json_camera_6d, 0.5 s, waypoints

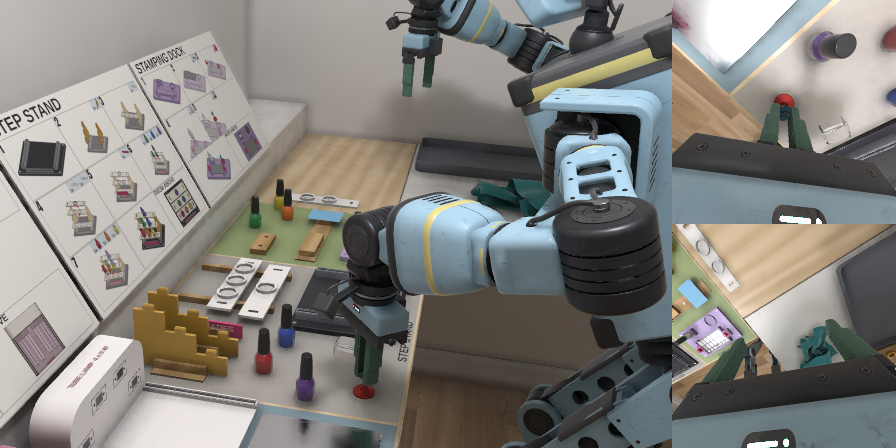R 188 -317 1674, -5 92 39, 47 -32 82, 110. L 43 206 1016, -6 92 39, -47 -37 80, 13. Base. Camera 622, 5 -92 -39
{"right": {"position": [0.188, -0.317, 1.674], "rotation": [-0.880, -0.221, 0.420, 0.473, -0.324, 0.820], "gripper": 0.110}, "left": {"position": [0.043, 0.206, 1.016], "rotation": [-0.880, 0.141, -0.454, -0.472, -0.373, 0.799], "gripper": 0.013}, "base": [0.000, 0.000, 0.000]}

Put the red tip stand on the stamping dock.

{"right": {"position": [0.188, -0.317, 1.674], "rotation": [-0.880, -0.221, 0.420, 0.473, -0.324, 0.820], "gripper": 0.110}, "left": {"position": [0.043, 0.197, 1.013], "rotation": [-0.880, 0.141, -0.454, -0.472, -0.373, 0.799], "gripper": 0.009}, "base": [0.000, 0.000, 0.000]}
